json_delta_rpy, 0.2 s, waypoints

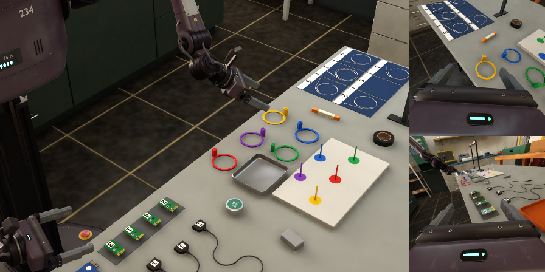R 417 -104 87, 23 96 -14, 97 -25 -9, 110. L 358 608 65, 48 65 -58, 80 -60 0, 110. Camera 1226 -531 1028, -55 57 -62, 72 69 -1

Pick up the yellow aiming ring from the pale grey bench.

{"right": {"position": {"x": 0.0, "y": -0.3, "z": -0.1}, "rotation": {"roll": 0.1, "pitch": -0.1, "yaw": 0.0}}, "left": {"position": {"x": 6.3, "y": 8.2, "z": -13.8}, "rotation": {"roll": -0.2, "pitch": 0.3, "yaw": 0.0}, "grip": 0.64}}
